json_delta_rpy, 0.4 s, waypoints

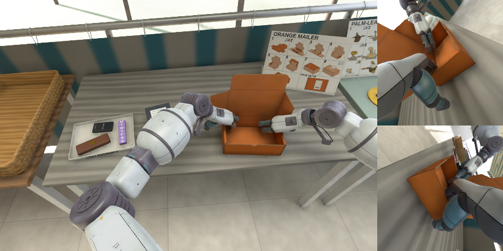R 741 -113 819, 58 -1 -82, 1 100 0, 56, tips 21 20 153, 30 96 155, 6 96 154. L 763 129 824, 34 1 -94, 0 100 1, 86, tips 21 -5 153, 30 -111 155, 6 -112 154. Base. Camera 167 278 1590, 63 -1 -78, -7 -100 -4

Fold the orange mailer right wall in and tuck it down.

{"right": {"position": {"x": 22.4, "y": 1.1, "z": -0.3}, "rotation": {"roll": 0.0, "pitch": -0.1, "yaw": 0.2}, "thumb": {"thumb_x": 0.0, "thumb_y": -0.2, "thumb_z": 0.0}, "index": {"index_x": 0.3, "index_y": -0.3, "index_z": -0.4}, "middle": {"middle_x": 0.0, "middle_y": 0.1, "middle_z": 0.0}}, "left": {"position": {"x": 3.4, "y": -0.5, "z": 0.2}, "rotation": {"roll": 0.1, "pitch": -0.3, "yaw": 0.0}, "grip": 0.72, "thumb": {"thumb_x": 0.1, "thumb_y": -0.1, "thumb_z": 0.0}, "index": {"index_x": 0.8, "index_y": 0.1, "index_z": -0.7}, "middle": {"middle_x": -0.1, "middle_y": -0.1, "middle_z": 0.0}}, "base": {"forward": 0.4, "left": -0.2, "turn_left": 0.0}}
